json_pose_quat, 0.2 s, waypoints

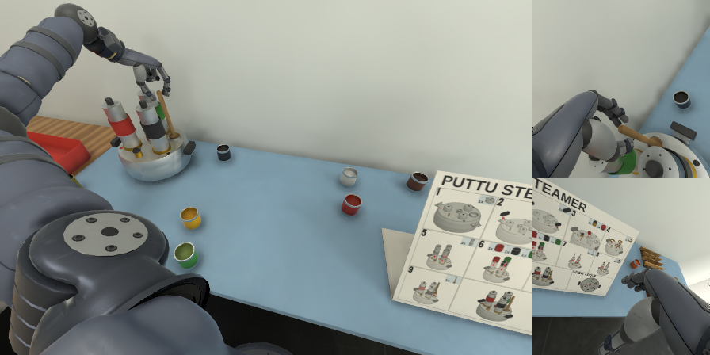R 451 -401 265, 0 0 -100, 100 0 0, 96, tips 15 -12 123, 21 106 124, 4 106 125, -13 107 122, -28 104 102. L 399 723 252, 5 -1 -100, -100 0 -5, 26, tips 15 -26 125, 23 -67 126, 6 -67 126, -10 -42 64, -21 -40 58. Base. Head 40 45. Camera 112 52 540, 54 45 -71, 64 -77 0
{"right": {"position": [0.451, -0.401, 0.265], "rotation": [0.000, 0.707, 0.707, 0.000], "gripper": 0.096, "thumb": [0.015, -0.012, 0.123], "index": [0.021, 0.106, 0.124], "middle": [0.004, 0.106, 0.125], "ring": [-0.013, 0.107, 0.122], "little": [-0.028, 0.104, 0.102]}, "left": {"position": [0.399, 0.723, 0.252], "rotation": [0.014, -0.708, 0.705, -0.020], "gripper": 0.026, "thumb": [0.015, -0.026, 0.125], "index": [0.023, -0.067, 0.126], "middle": [0.006, -0.067, 0.126], "ring": [-0.010, -0.042, 0.064], "little": [-0.021, -0.040, 0.058]}, "base": [0.000, 0.000, 0.000], "head": [0.697, 0.787]}

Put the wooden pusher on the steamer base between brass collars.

{"right": {"position": [0.451, -0.400, 0.265]}, "left": {"position": [0.400, 0.723, 0.299], "middle": [0.006, -0.068, 0.126], "ring": [-0.010, -0.042, 0.065], "little": [-0.021, -0.040, 0.059]}}
